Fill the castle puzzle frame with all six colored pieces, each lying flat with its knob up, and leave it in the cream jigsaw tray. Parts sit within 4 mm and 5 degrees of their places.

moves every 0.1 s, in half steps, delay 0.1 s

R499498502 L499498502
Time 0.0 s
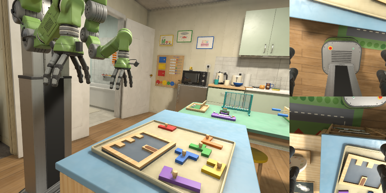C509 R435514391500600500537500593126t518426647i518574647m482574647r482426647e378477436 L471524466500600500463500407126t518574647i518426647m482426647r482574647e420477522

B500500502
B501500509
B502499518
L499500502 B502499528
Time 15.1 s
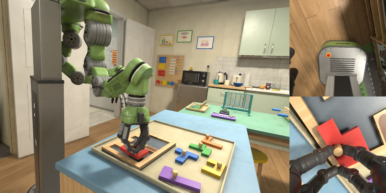C509 R496566376500600500591500541009t518488646i518513646m482505645r482495645e454523438 L454570558500600500566500425126t518574647i518426647m482426647r482574647e381523539

R500502503500498500500
R500504503
R499506502
R499508502
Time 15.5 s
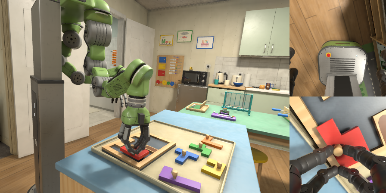C509 R496567377500600500591500542009t518488646i518513646m482505645r482495645e454523438 L454570558500600500566500425126t518574647i518426647m482426647r482574647e381523539

R497508500
R497506500
R497504500
R499502502
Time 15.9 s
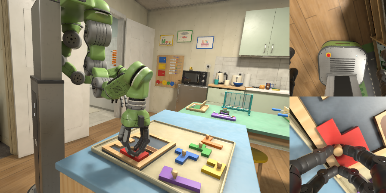C509 R496568377500600500591500542009t518488646i518513646m482505645r482495645e454524438 L454570558500600500566500425126t518574647i518426647m482426647r482574647e381523539

hold
hold
hold
R497502500
R497506500t500508497i500488495m500489495r500511495
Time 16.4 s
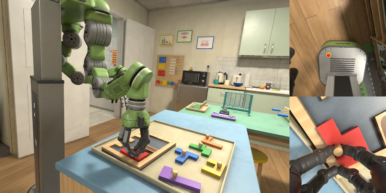C509 R496569377500600500591500542009t518488646i518513646m482505645r482495645e454524438 L454570558500600500566500425126t518574647i518426647m482426647r482574647e381523539

R498506499t500503499i500496499m500496499r500504499
R498504496t500499500i500501500m500501500r500499500
Rt500499500i500501500m500501500r500499500
R498498499t500498500i500502500m500502500r500498500
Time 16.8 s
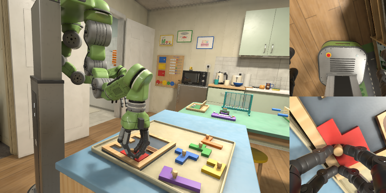C509 R496570376500600500591500542012t518487646i518515647m482507646r482493646e454525438 L454570558500600500566500425126t518574647i518426647m482426647r482574647e381523539

Rt500498500i500502500m500502500r500498500
Rt500494500i500505500m500507500r500493500
Ri500505500m500510500r500490500
Rt500497500i500502500m500509500r500491500
Rm500506501
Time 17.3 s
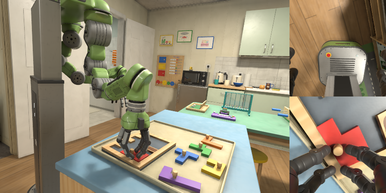C509 R496570376500600500591500542022t518481647i518519647m482513646r482487646e454525438 L454570558500600500566500425126t518574647i518426647m482426647r482574647e382523539

R497494500r500497501
R497482500
R499470502m500501500
R505466504
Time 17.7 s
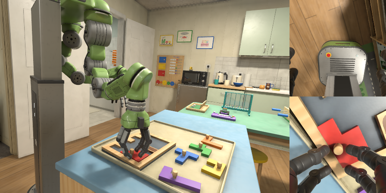C509 R496568376500600500591500542023t518481647i518520647m482519647r482481647e454524438 L454570558500600500566500425126t518574647i518426647m482426647r482574647e381523539

R519468505500502500500
R540480507
R562494512500504500500
R585498514500506500500
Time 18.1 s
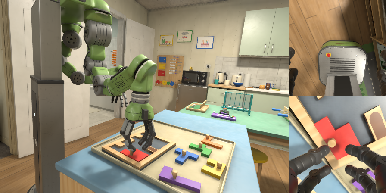C509 R500563377500600500591500541023t518481647i518519647m482519647r482481647e456521437 L454570558500600500566500425126t518574647i518426647m482426647r482574647e382523539

R599498518500506500500
R604496519500506497500
R605498520500508497500
R604498519500508497500
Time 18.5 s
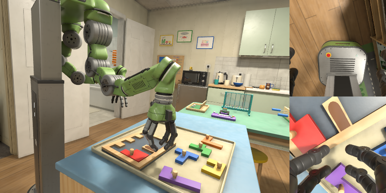C509 R520563380499600500593501537023t518481647i518519647m482519647r482481647e467520432 L454570558500600500566500425126t518574647i518426647m482426647r482574647e381523539

R595498517500506497500
R576506515500506497500
R554512511
R528516506
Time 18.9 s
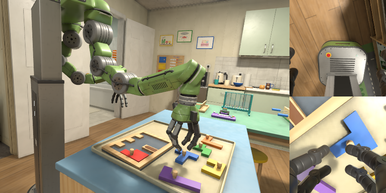C509 R540563384499600500595501532023t518481647i518519647m482519647r482481647e480516429 L454570558500600500566500425126t518574647i518426647m482426647r482574647e381523539

R509514502
R500508500
hold
hold
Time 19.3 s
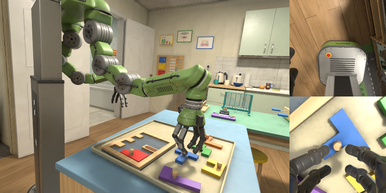C509 R544567385500600500595500531023t518481647i518519647m482519647r482481647e483516429 L454570559500600500566500425126t518574647i518426647m482426647r482574647e381523539

hold
R497504500
R496510499t500503500i500497500m500497500r500504500
R496516499t500505500i500495500m500495500r500506500
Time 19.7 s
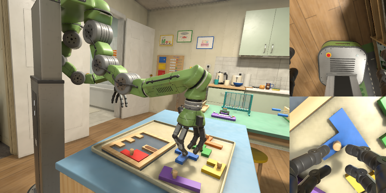C509 R544567385500600500595500531022t518481647i518519647m482519647r482481647e482516429 L454570559500600500566500425126t518574647i518426647m482426647r482574647e381523539

R497520500t500505500i500495500m500495500r500506500
R499518502t500505500i500495500m500495500r500506500
R497512500t500505500i500495500m500495500r500506500
Rt500499500i500498500m500495500r500506500
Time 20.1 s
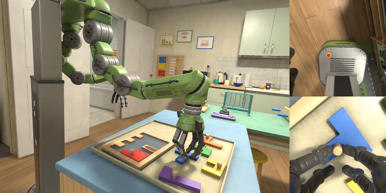C509 R544572385500600500595500532012t518486647i518514647m482514647r482488647e482518429 L454570558500600500566500425126t518574647i518426647m482426647r482574647e381523539

R497500500t500499500i500500499m500495500r500506500
Rm500495499r500505499
R497500500m500494500
Rt500504499i500495499m500496499r500505498
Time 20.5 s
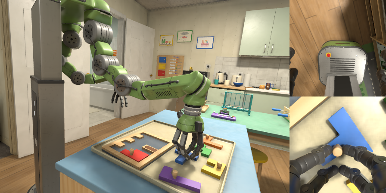C509 R544572385500600500595500532013t518485647i518515646m482508647r482494647e482518429 L454570558500600500566500425126t518574647i518426647m482426647r482574647e381523539

Rt500508496i500489496m500491495r500510495
Rt500508497m500492495
Rm500492496
Ri500490497r500510496
Ri500489496m500491496
R497496500500502500500t500508497
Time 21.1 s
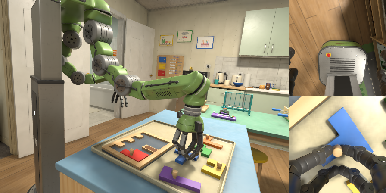C509 R544572385500600500595500532010t518487647i518513646m482507646r482495646e482518430 L454570558500600500566500425126t518574647i518426647m482426647r482574647e381523539

R497484500i500489496m500490496r500510495
R497468500r500511495
R497452500500498500500i500488496
R493444502500492500500i500488495m500489495
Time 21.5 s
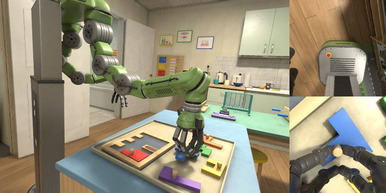C509 R544568385500600500595500531010t518487647i518513646m482507646r482496646e482517429 L454570558500600500566500425126t518574647i518426647m482426647r482574647e381523539

R483446502500480500500t500509496i500486494m500488494r500512494
R469460504500464500500t500510496i500485494m500486494r500514493
R456478509502444501500t500511495i500484493m500485493r500515492
R443492512502428501500t500512495i500483493r500516492
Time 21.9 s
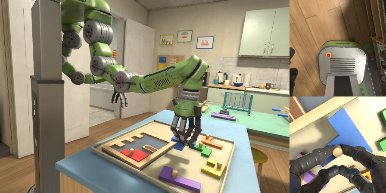C509 R540559385501600499587500548009t518487647i518512646m482507646r482496646e480515430 L454570558500600500566500425126t518574647i518426647m482426647r482574647e381523539

R435498516502420501500m500485492
R431500518499416502500
R428500518499416502500
R427500517500416503500
